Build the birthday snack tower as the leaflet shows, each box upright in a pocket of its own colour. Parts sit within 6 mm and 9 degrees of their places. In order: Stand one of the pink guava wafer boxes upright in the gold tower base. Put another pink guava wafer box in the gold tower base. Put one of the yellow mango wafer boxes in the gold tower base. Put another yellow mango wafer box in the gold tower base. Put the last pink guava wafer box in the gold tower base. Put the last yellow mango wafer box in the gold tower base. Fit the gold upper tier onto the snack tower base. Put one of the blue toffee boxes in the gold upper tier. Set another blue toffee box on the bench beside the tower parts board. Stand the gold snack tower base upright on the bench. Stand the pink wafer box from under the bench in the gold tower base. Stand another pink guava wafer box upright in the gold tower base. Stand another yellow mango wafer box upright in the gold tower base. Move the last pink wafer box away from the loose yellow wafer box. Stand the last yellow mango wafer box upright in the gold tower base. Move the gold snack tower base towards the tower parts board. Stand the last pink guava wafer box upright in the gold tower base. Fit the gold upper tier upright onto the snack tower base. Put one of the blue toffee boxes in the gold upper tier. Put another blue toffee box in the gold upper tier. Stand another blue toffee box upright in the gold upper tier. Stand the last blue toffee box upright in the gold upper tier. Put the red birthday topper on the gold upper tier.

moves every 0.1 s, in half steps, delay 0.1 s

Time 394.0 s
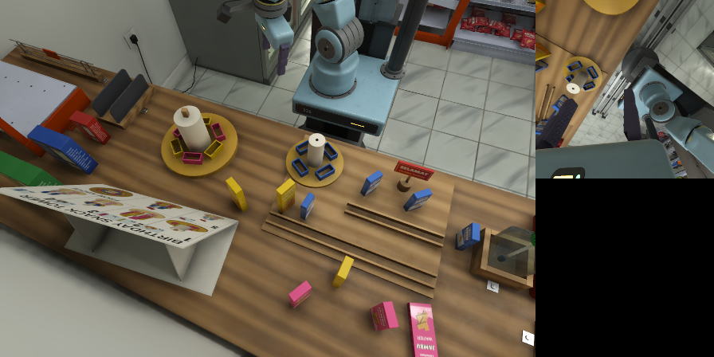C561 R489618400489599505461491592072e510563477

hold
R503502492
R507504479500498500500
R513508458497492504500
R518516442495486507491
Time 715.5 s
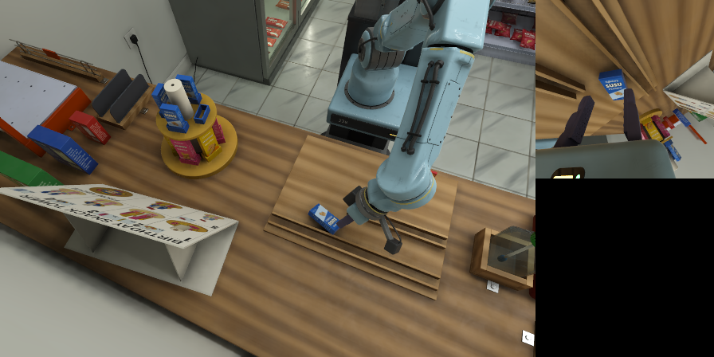C561 R528669313455589496435464433045e572579381

R500500500
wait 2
R496508500
R491516500501502502500
R488524499
R486528498
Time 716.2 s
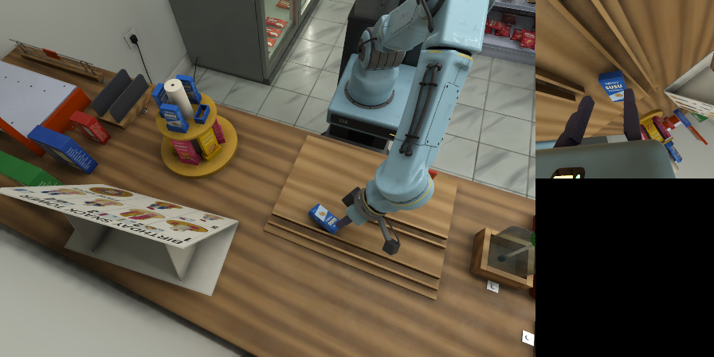C561 R527671313455589496435464433045e572580380

R485530501
R487528500
R491522500
R494514501
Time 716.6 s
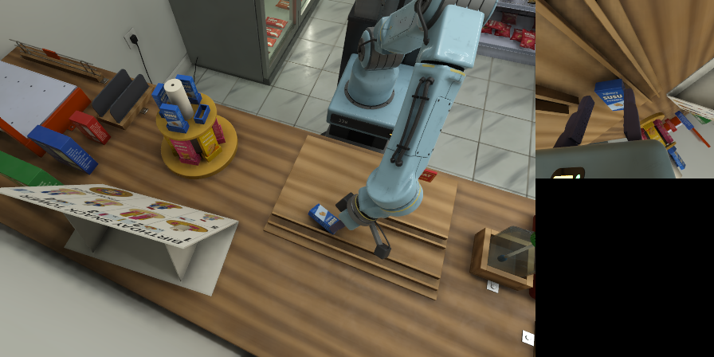C561 R524677313455589496435464433045e571583376

R498508501
R499504503
hold
R500500500
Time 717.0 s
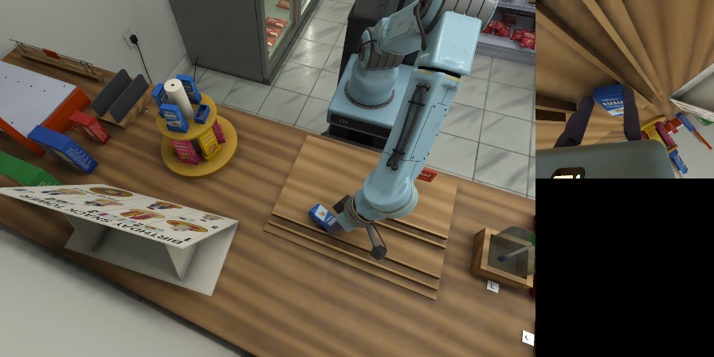C561 R523680313455589496435464433045e570584375

R500500500502500499460
R500500500502500499460
R500500500500500500460
R502500499500500500490
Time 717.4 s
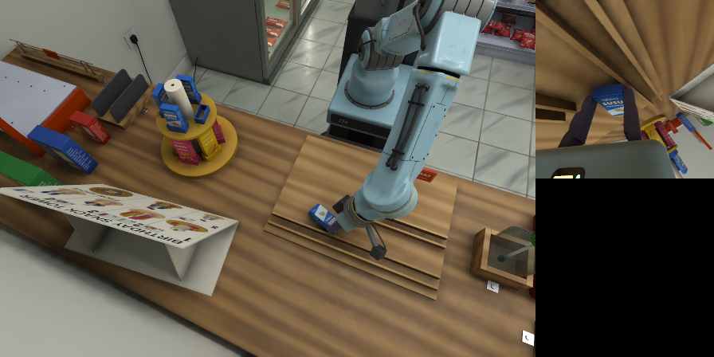C561 R523679314455589497435465433040e570584375

R500500500500500500490
R500500500500500500490
hold
hold
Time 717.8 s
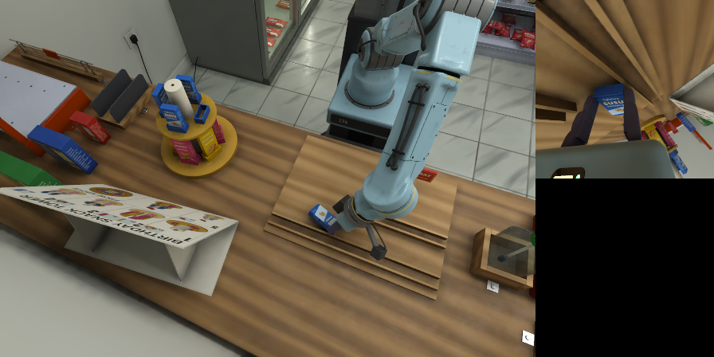C561 R523680314455589497435465433038e570584375

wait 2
R500486500
R498470501
R493456504499504498500
R484450508496508496500
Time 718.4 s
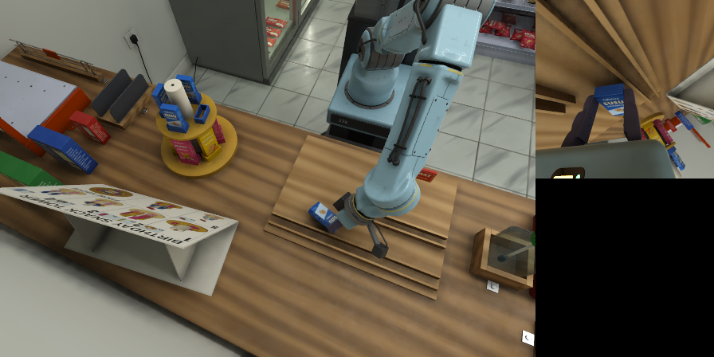C561 R523675314455589497435465433038e570582377

R470454515491514491500
R457466521488520486500
R454476520485526483500
R462482519484526481500
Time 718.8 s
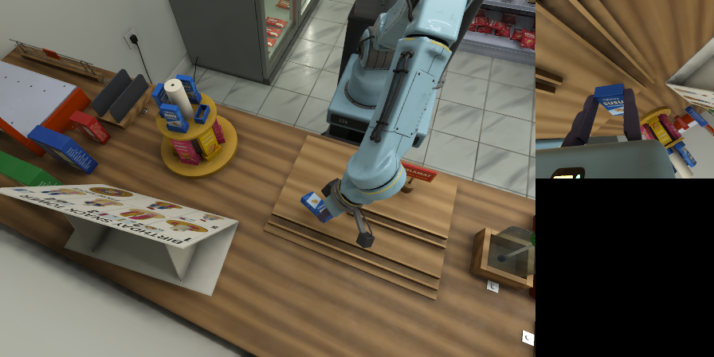C561 R516667317462592495424466444038e565577383

R467484519482528482500e461484529
R468486516481528485500
R468486516478526487500
R470488515478526487500
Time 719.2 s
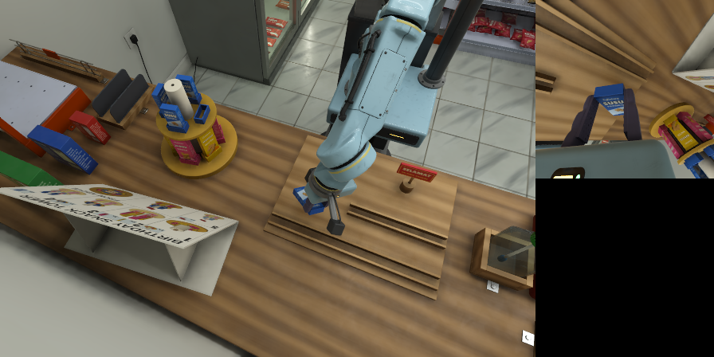C561 R509663321472595489411470466038e557574389

R470486515478526487500
R468486516477526489500
R468484516476526492500
R468484516474526493500
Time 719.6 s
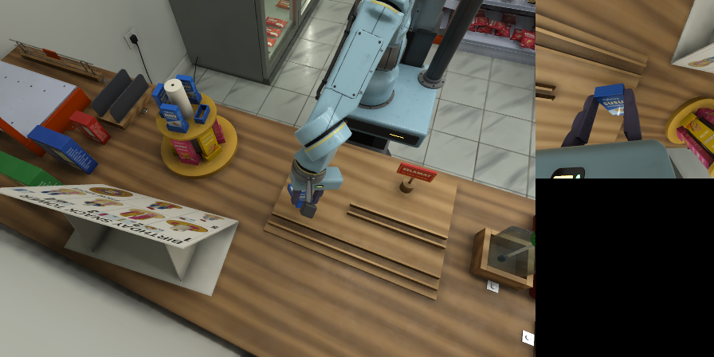C561 R502660324477595477404474490038e552571395

R469486518474526493500
R467484519472526494500
R467482519473526495500
R467480519473526500500
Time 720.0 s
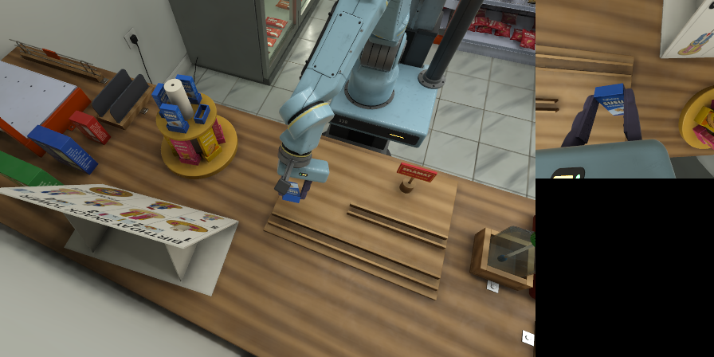C561 R495657328476590463403480514038e550568401

R467480519474526502500
R467480519474526502500
R468480520474526502500
R467478523476526505500
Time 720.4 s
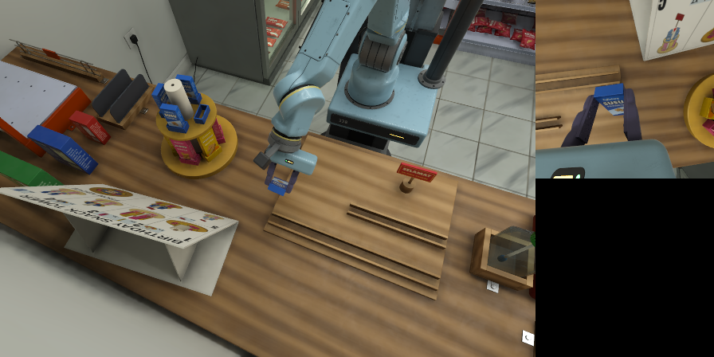C561 R488653332467581452408484537038e548566408

R465478524475528508500
R467478523477528507500
R468476525478528509500
R469476527479528511500
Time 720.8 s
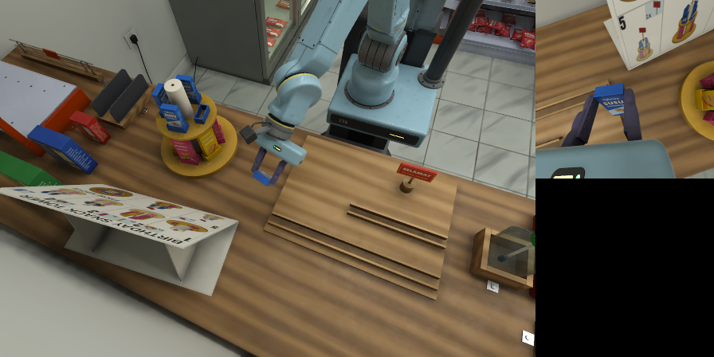C561 R480648337452570447419488558038e549564413

R467474528479528512500
R466472530482530513500
R467472532483530515500
R469474531485530514500
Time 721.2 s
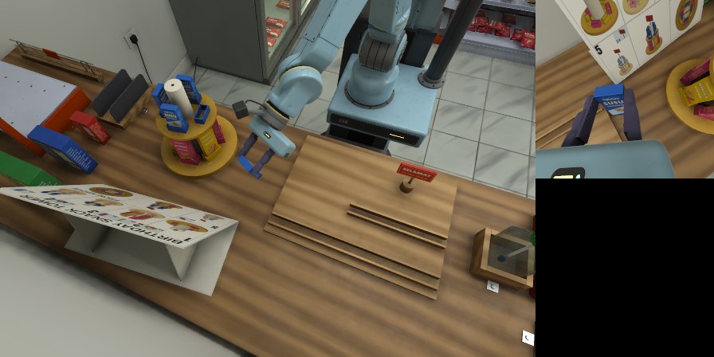C561 R473642343435557450435491575038e551563415

R469474536487532515500
R471472537489532514500
R470470539492534515500
R469470540492534515500e505500493
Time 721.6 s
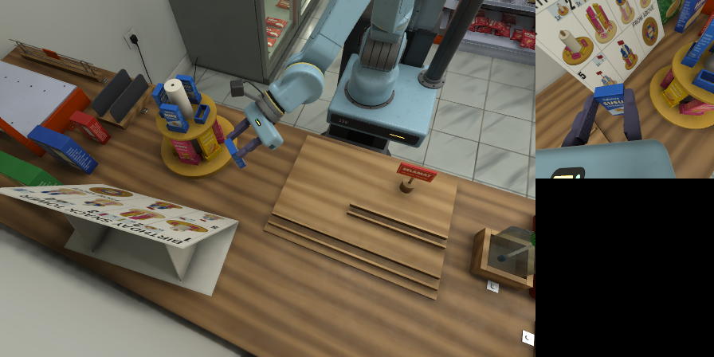C561 R466636351419544462455493589038e555562414

R471472541494534514500e501502493
R472470543496534515500
R476472541498534514500
R477472543498534514500
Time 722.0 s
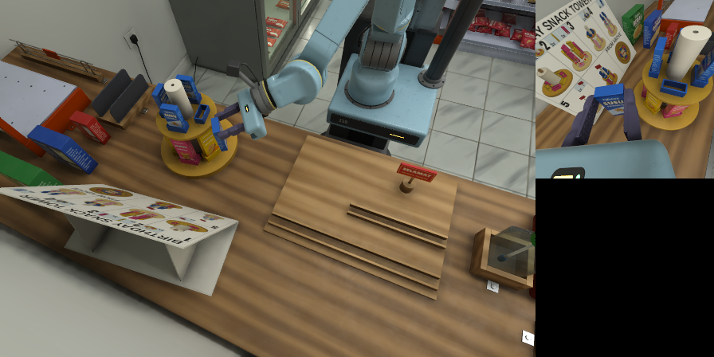C561 R460629360407533483480493598038e556562412

R476472546499534516500
R477474547501534515500
R474478555503534514500
R473480563503532514500
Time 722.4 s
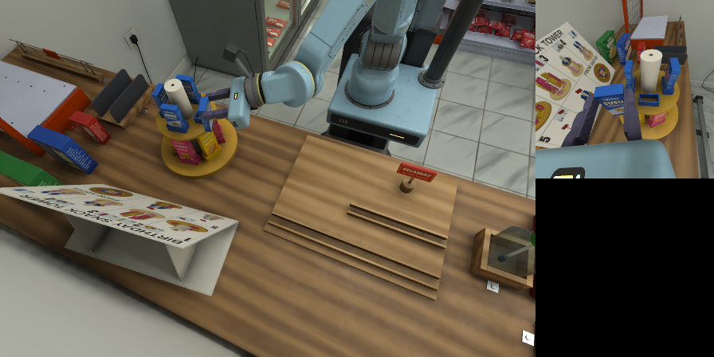C561 R455623371403523508506493600038e556564409

R475492562504524512500
R477508552504516507500
R485522532
R492530515500504500500
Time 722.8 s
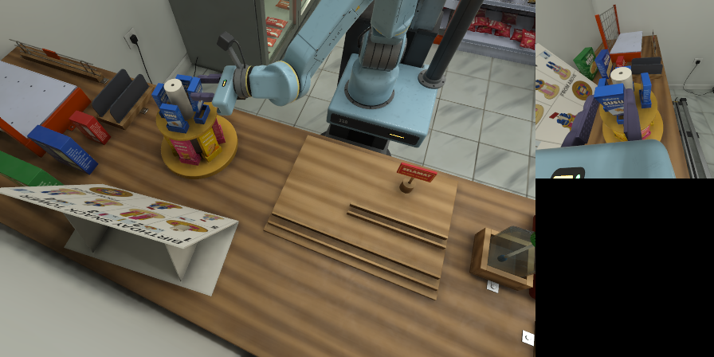C561 R449623383404515524523492597038e554565405

R498526505
R500516500
hold
hold
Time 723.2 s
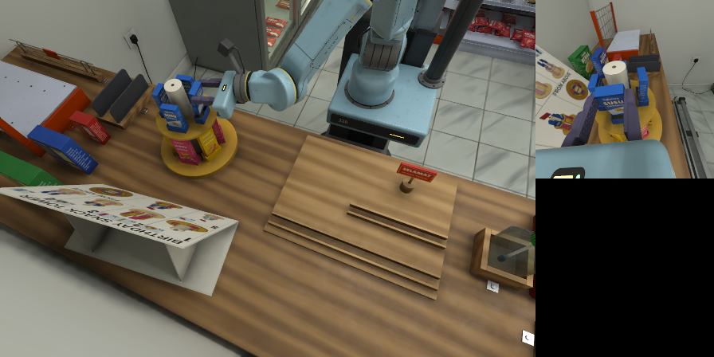C561 R449627384404515525524492597038e552567402

hold
R500506500502498499500
R499512498503496501500
R501510497
R501506497
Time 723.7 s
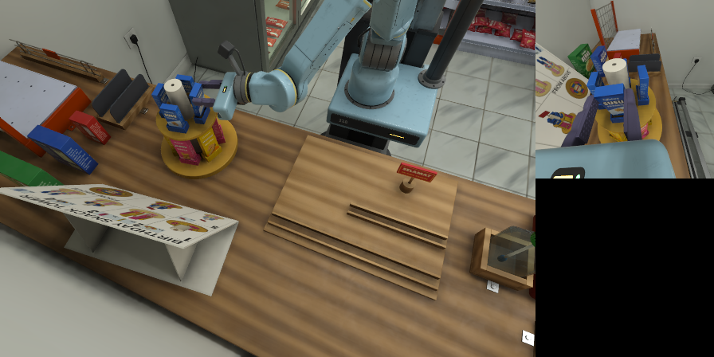C561 R449629384404515524523491597038e552568402

R503504496
R502506495501500497500
R499510498496500491500
R494510505491500487500
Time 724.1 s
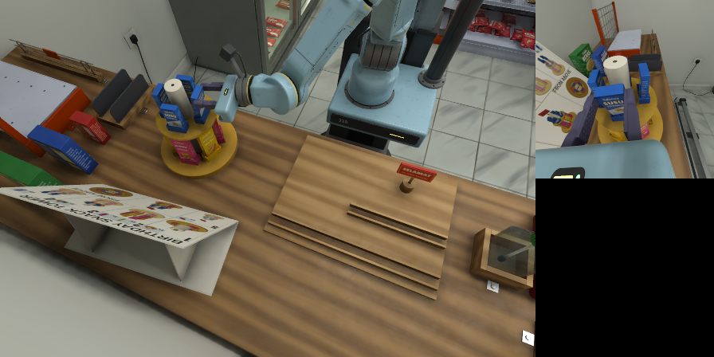C561 R449630383404515524522491597038e552568401

R493514508488500484500
R491518509486500485500
R495516507489500487500
R496510504494500492500
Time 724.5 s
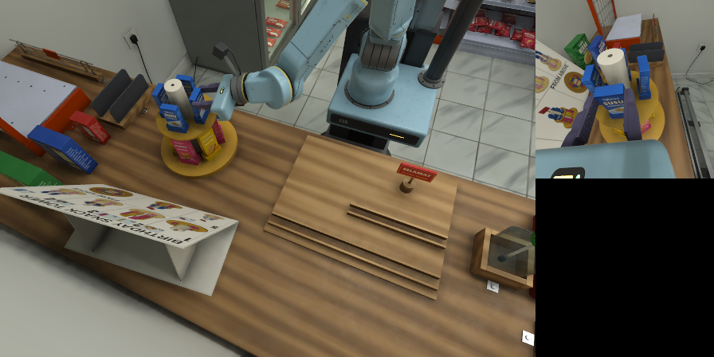C561 R447633385406526522522497598038e551567403

R498506501
R500504500
R500504500
hold
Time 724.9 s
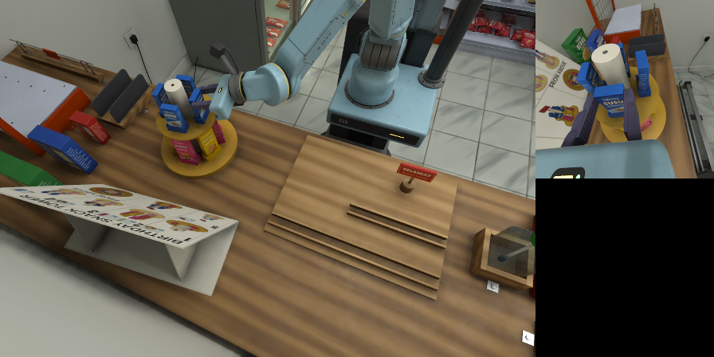C561 R447634385407530521522499598038e550567404

hold
R500502500502500499510
R500502500502500499507
hold
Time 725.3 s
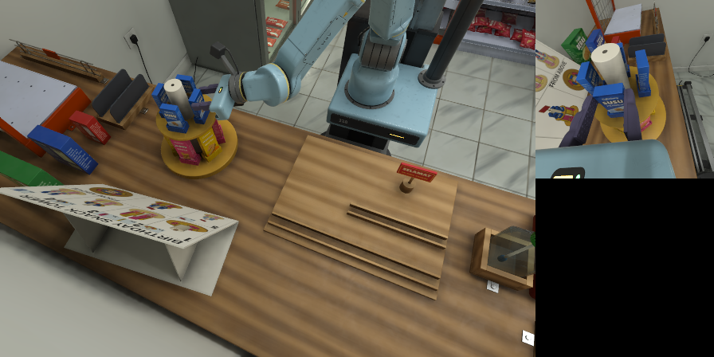C561 R447634385407530521522499598045e550567404

hold
hold
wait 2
R507488501
R516472501
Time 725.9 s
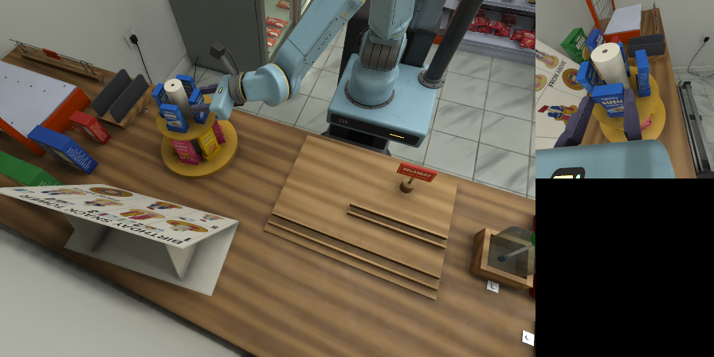C561 R447634385407530521522498598045e550567404

R524458499
R528452493
R524462481499498498500
R519480466499496498500
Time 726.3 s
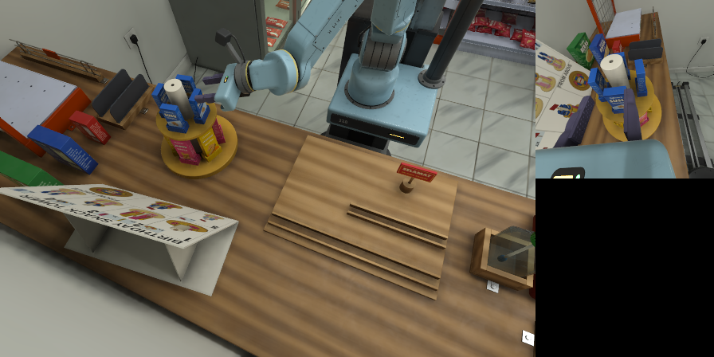C561 R452625384407530521521498598045e555563411

R514498444498488496500
R515510428499478494480
R514514428498472492500
R514516435500468491500
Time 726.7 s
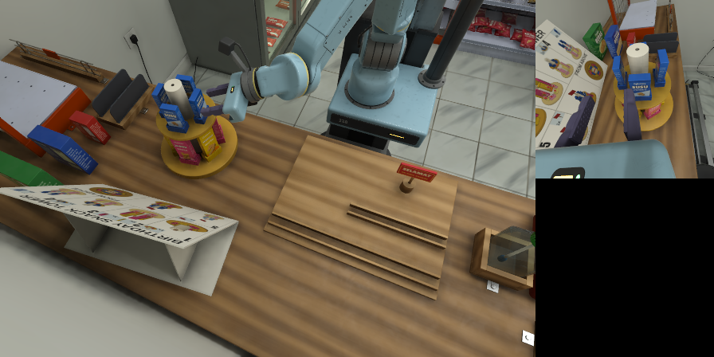C561 R456625372406534510510499600042e556563410

R514516442499464489500
R513514449499464489500
R514514451501464488500
R518514451501464488500
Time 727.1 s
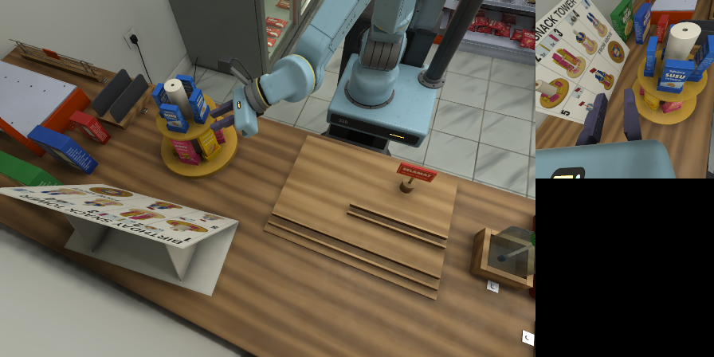C561 R459629359410541486484499599025e556563412

R519514453502464490500
R520514454504464489500
R522514454505464488500
R525512456504464489500
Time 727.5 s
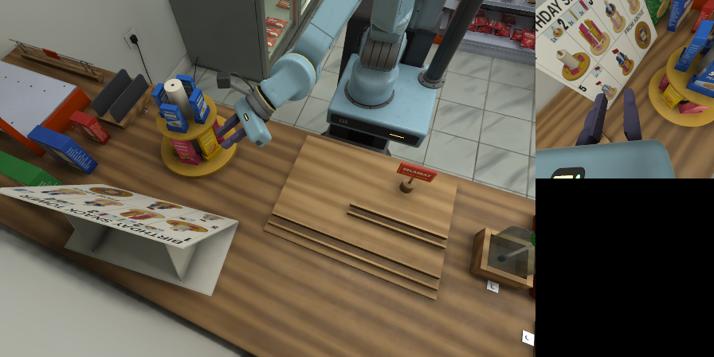C561 R463632349421549464458499591025e555562413

R529514459504464489500
R530514461505464488500
R534514461508464489500
R537512462506464490500
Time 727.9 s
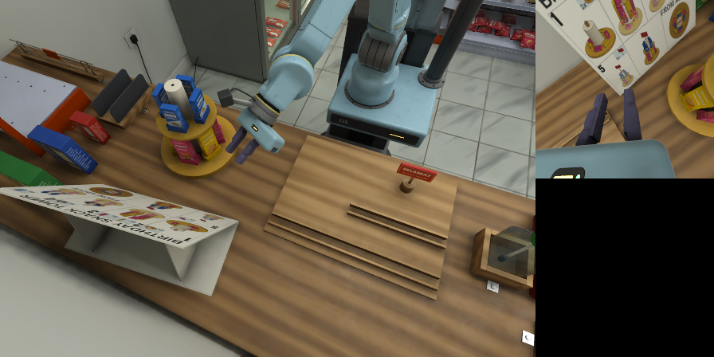C561 R469635340437557447435500576025e551562416

R539512467506466490500
R541512471509464491500
R546512475510464493500
R546512480508466494500
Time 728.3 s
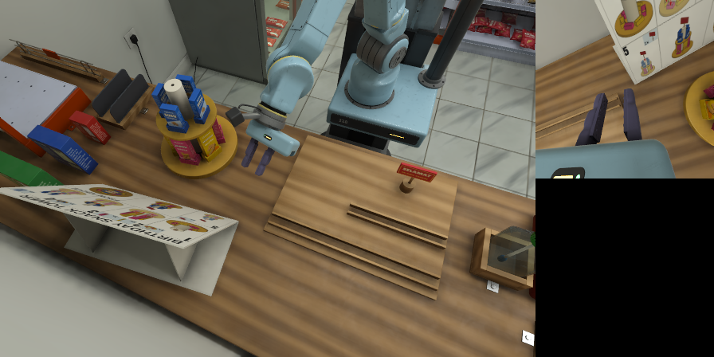C561 R478638333457564437418500557025e543563421

R547510483508466494500
R548510485508464494500
R550510489509464496500
R553510494509464496500
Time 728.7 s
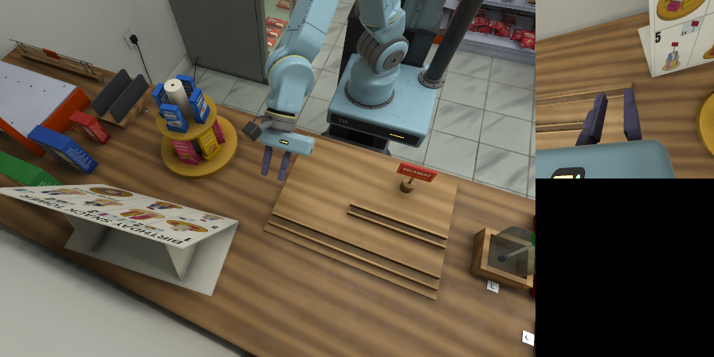C561 R489640330477570432406501533025e537564425

R556510497509464496500
R551510499509466496500
R554510500510464497500
R555510504508464498500
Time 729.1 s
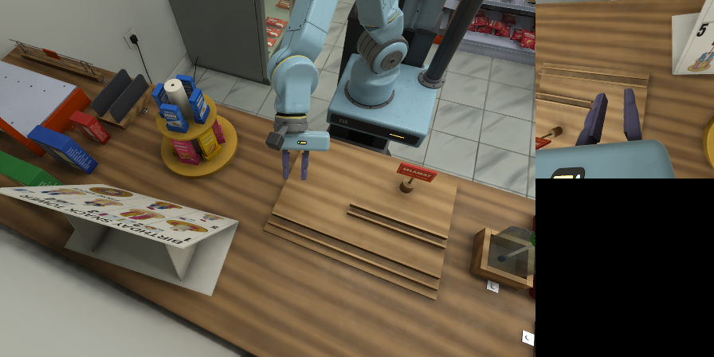C561 R501642329497575433400502507025e535564427

R555510506508464498500
R555510508508464498500
R555508508506462499500
R556508510504462500500
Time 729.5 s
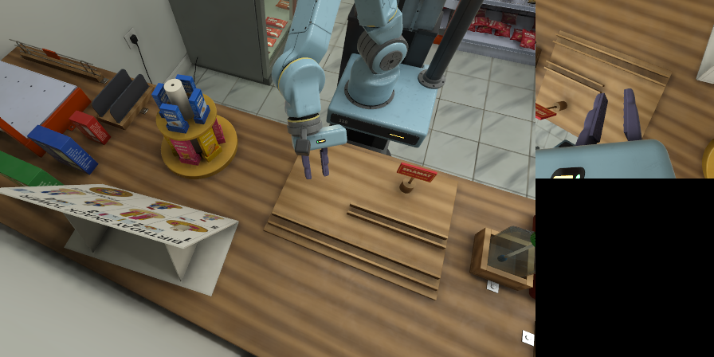C561 R513644330515578439402504480025e533565427

R555508511503464501500
R555508513502464499500
R554506514502462499500
R554506514500462500500
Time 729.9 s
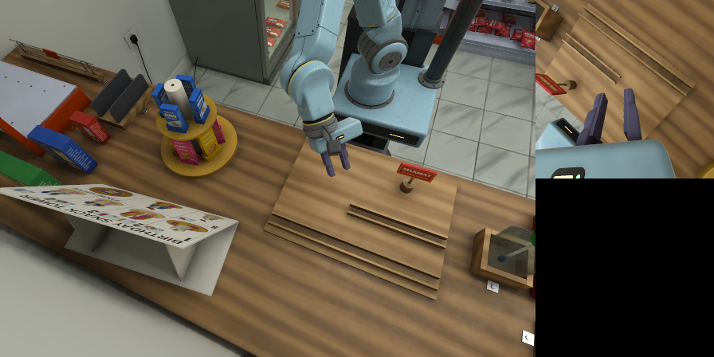C561 R525646333531579447411504454025e532565428

R556506514499464498500
R555508517499464498500e479510502
R554508518499462498500e477512498
R552508519500464496500
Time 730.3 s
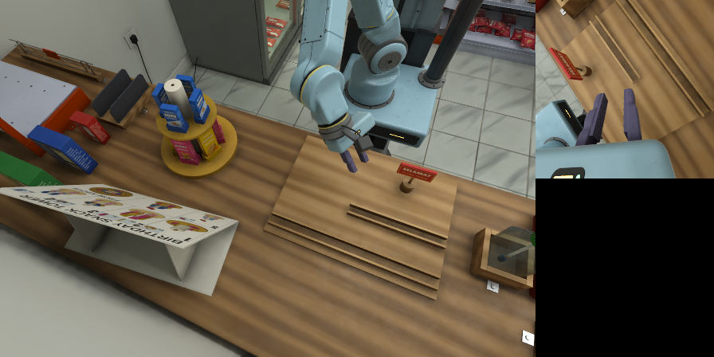C561 R537647336545578457428504431025e529567428

R557508521500462496500
R559510520498464496500
R568512524499468498500
R573514526501472497500
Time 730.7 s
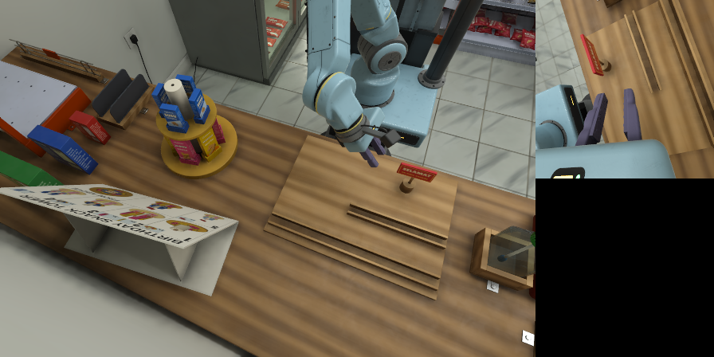C561 R549649341557577471449505414025e525569427

R565514523501480497500
R549514518499490498500
R528512511
R516508505e493504499
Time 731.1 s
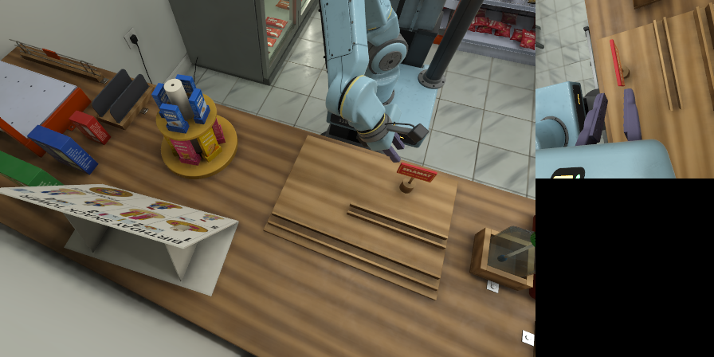C561 R562652346561576478460505408025e526568425

R505504502e490504498
Re496502500
hold
hold
hold
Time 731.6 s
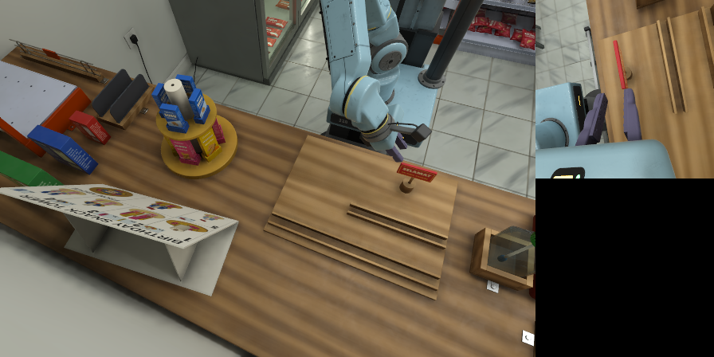C561 R563653346561576478460505408025e525569425

R505510497
R509522496499498498500
R516532492
R521538492
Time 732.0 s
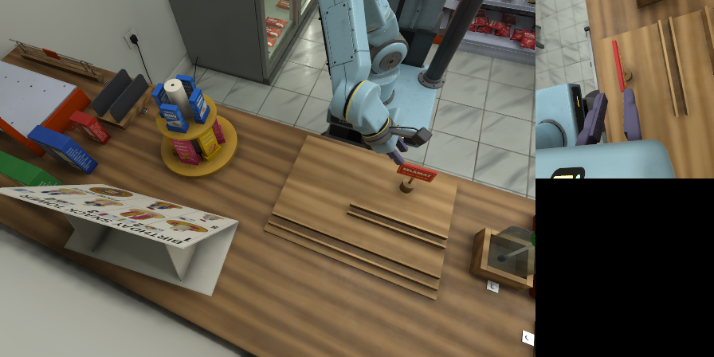C561 R564656345562575478461505408025e524570423

R523540493
R521538494
R516526496
R513518500
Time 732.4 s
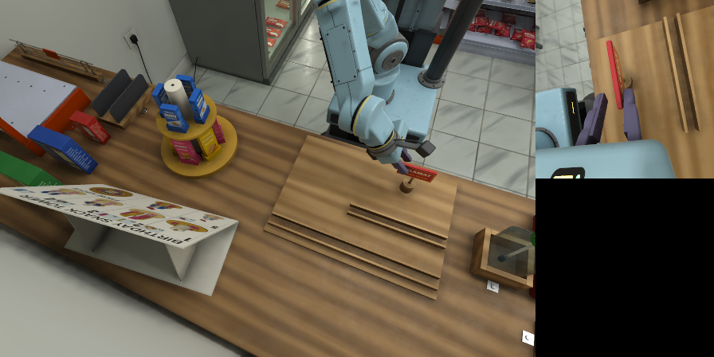C561 R569664344562575478461505408025e521574416

R508510503
hold
R500500500
R500500500500500500475
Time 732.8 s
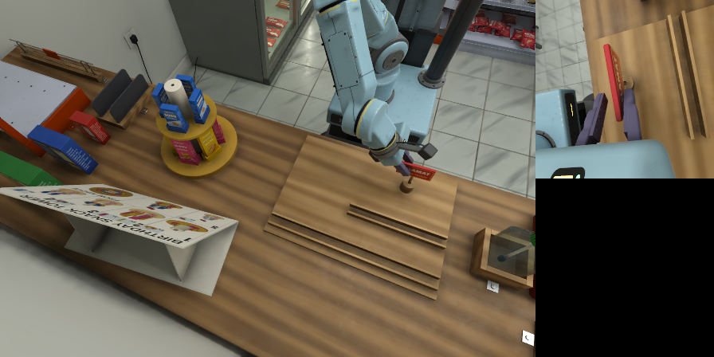C561 R571666344562575478461505408025e520575414

hold
hold
hold
hold
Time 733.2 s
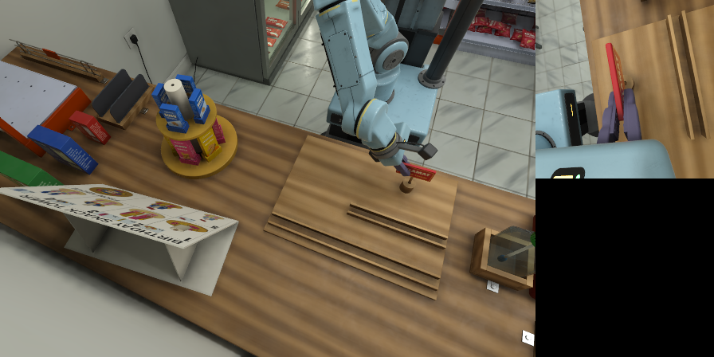C561 R571666344562575478461505408006e520575414

hold
hold
hold
R500486500
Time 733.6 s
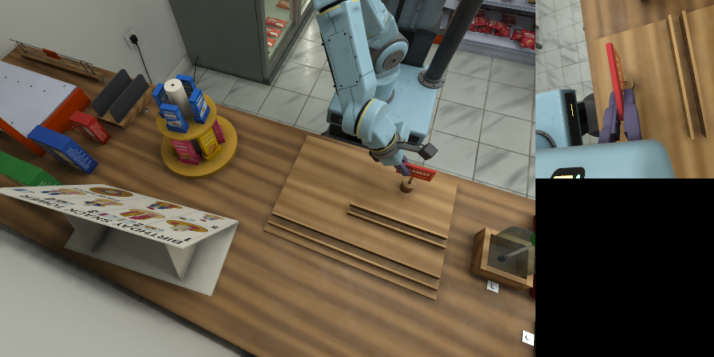C561 R571666344562576478461505408006e520575414

R500470500
R500456500
R495452498
R477462494499504498500
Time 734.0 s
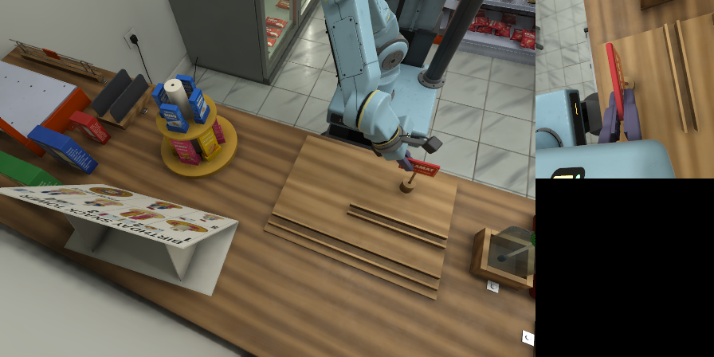C561 R571659344562576478461505408006e524571418

R455472486498510496500
R438478484497518495500e481504525
R427478483496526493500
R429480484495532494500
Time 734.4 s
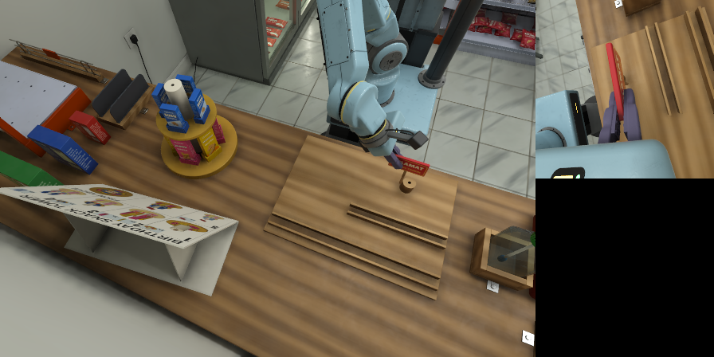C561 R560653341561573471452505413006e524570423

R438482484495534494500
R445484487492536493500
R446484491492534493500
R447484493493534495500
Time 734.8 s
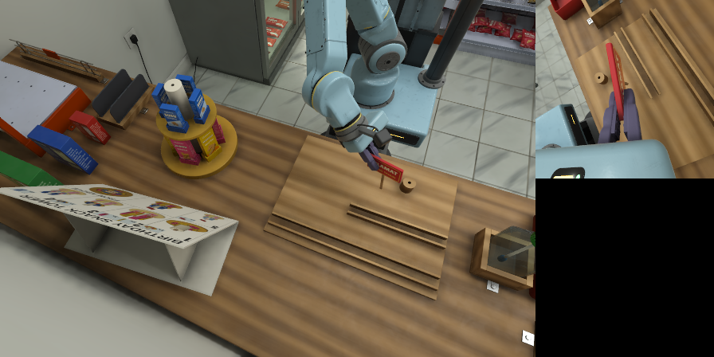C561 R546649338555568452431505428006e522569430

R446484491493536495500
R447482493490536494500e490502534
R450482494488534495500
R446480495489534496500
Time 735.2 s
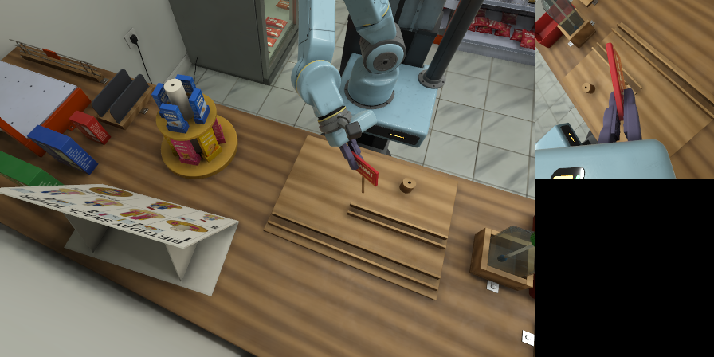C561 R535645336543563435415504448006e522569437

R446480495489534496500
R447480497489536496500
R444480499490536498500
R445480498493536499500
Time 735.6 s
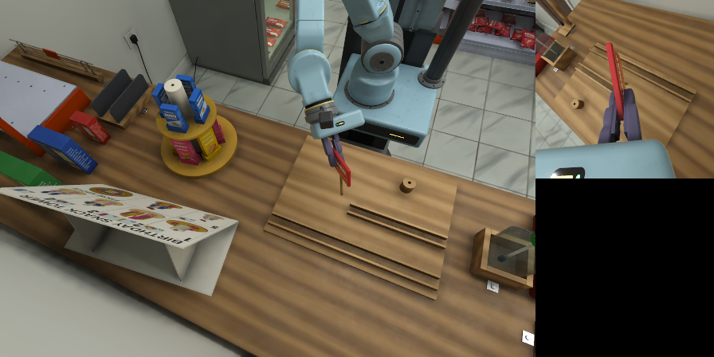C561 R523641335525556421404504472006e519570444

R445478501493536499500
R444478503491536500500
R442476504492536502500
R440476505496536500500
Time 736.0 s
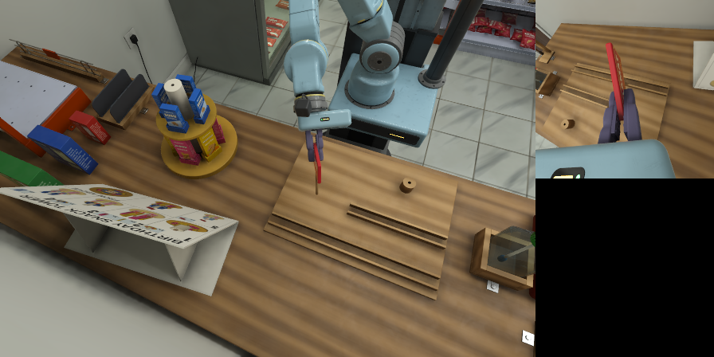C561 R511636336503551414400503498006e514573452

R445476507496536502500
R445474510496538502500
R443474511498538501500
R447474511500536500500
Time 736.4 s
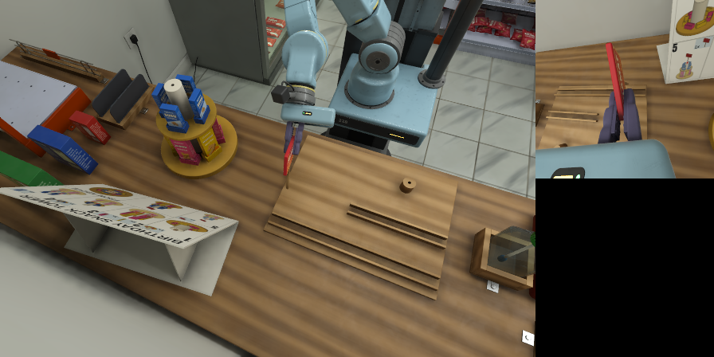C561 R498631337479550416403503525006e509577457

R444476512503536501500
R443476515504536500500
R445474516504538498500
R447474520505538497500
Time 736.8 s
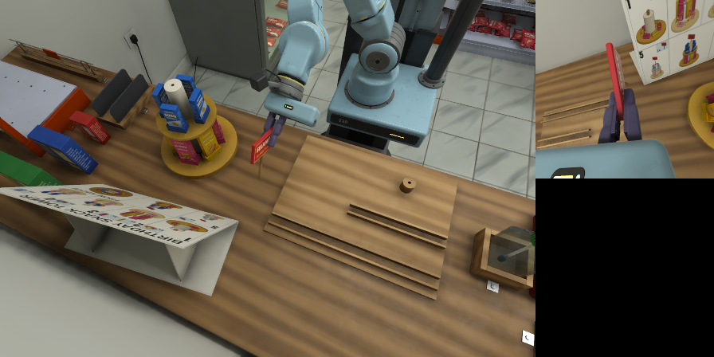C561 R486626340458551425414502551006e519570454

R448474521507536496500e552472470
R450472520507534496500e534484474
R449474523506534495500e521492479
R452474524507536492500e510496479
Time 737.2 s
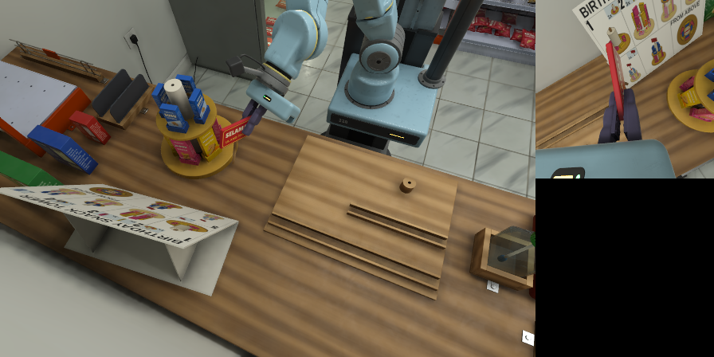C561 R475620345441556442431502572006e530564448

R453474526507536492500e500500482
R453474528507536492500
R454474529506534490500
R455472531504534491500
